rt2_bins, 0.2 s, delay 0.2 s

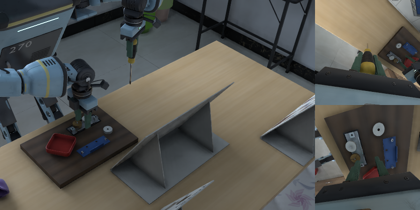R 480 -41 856, 1 -1 -100, 100 0 1, 43. L 436 223 1023, 0 0 -100, 37 -93 1, 29. Base. Camera 1439 -730 1895, -52 58 -63, 70 71 8

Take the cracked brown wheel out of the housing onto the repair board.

0 121 129 128 128 128 128 155 128 128 128 128 128 128 255 128 128 128
